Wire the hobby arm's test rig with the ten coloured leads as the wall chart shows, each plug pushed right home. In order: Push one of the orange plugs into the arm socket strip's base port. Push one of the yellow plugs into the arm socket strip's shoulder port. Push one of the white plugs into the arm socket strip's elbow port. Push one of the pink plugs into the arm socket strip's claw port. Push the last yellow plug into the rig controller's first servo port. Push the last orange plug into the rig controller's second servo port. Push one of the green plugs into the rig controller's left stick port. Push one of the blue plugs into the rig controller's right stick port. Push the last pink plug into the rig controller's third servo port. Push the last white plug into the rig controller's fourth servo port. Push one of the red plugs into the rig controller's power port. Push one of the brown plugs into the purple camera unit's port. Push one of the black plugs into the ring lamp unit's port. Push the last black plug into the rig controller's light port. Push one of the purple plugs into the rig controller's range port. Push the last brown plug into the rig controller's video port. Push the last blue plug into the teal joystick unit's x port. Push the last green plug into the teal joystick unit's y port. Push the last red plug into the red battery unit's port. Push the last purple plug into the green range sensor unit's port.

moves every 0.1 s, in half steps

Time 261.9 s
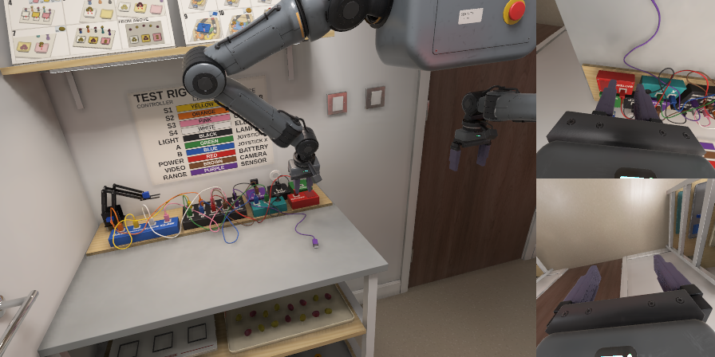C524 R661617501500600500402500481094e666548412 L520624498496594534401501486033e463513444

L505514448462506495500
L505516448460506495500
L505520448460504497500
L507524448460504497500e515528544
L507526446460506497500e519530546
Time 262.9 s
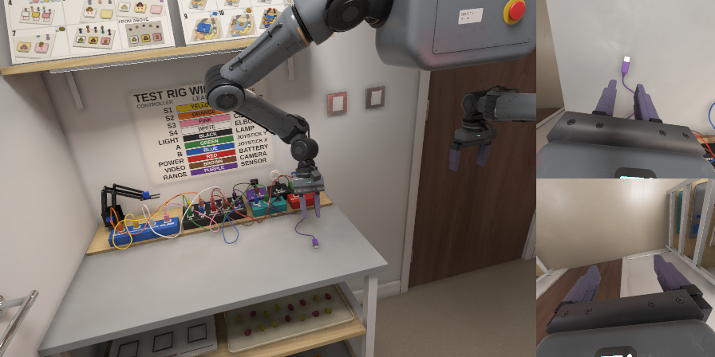C524 R661617501500600500402500481094e666548412 L524635469501594465400501498033e472527462

L507526456464504499500
L507526466470504499500e539530545
L505524478476502501500e535520551
L500522490480502502500e533516547
L500516496486500500500e525510535
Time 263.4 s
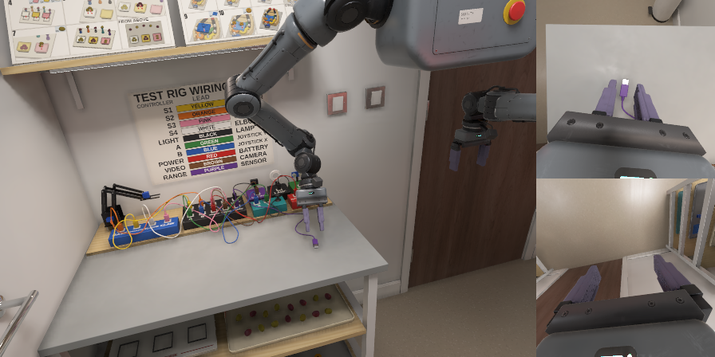C524 R661617501500600500402500481094e666548412 L525642461500581441400500500033e482534474

L500510500492500500500e515504522
hold
L500502500
hold
hold
L500502500
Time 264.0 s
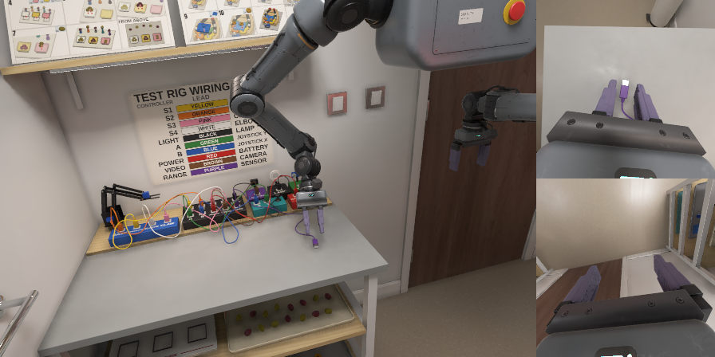C524 R661617501500600500402500481094e666548412 L525643461500579438400500500033e484535477

L500512502
L500524502
L500532502
L500532502
L498526502
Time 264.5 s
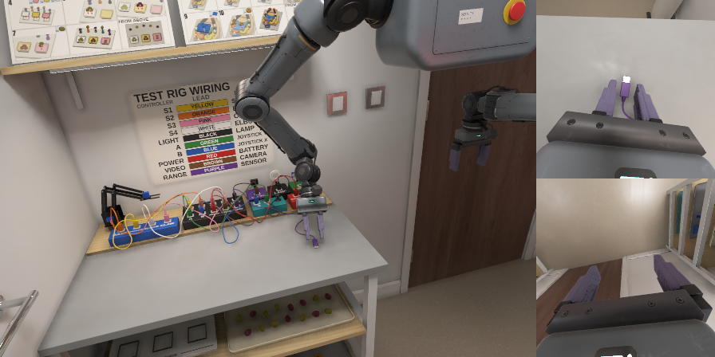C524 R661617501500600500402500481094e666548412 L525650461500579438400500500033e488538478

L500518500
hold
L500502500
L500502500500500500467
hold
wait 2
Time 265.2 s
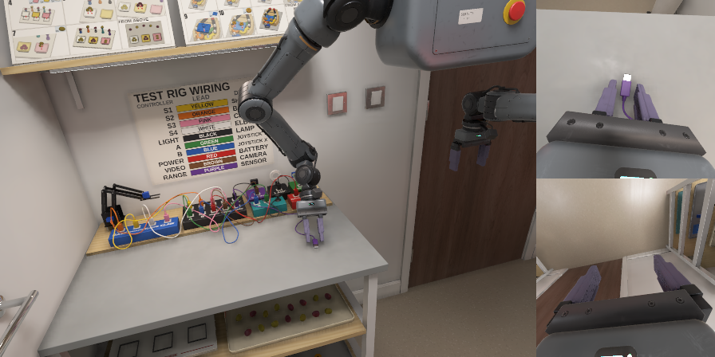C524 R661617501500600500402500481094e666548412 L525652461500578438400500500033e489539478

hold
hold
hold
hold
hold
hold
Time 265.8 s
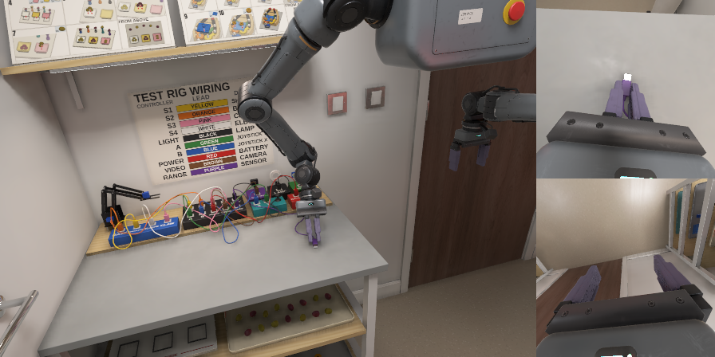C524 R661617501500600500402500481094e666548412 L524652461500579438400500500015e489539478

L504490498506500500500
L504476500514500498500
L496458506524500499500
L496448516530498501500
L499448536534496501500
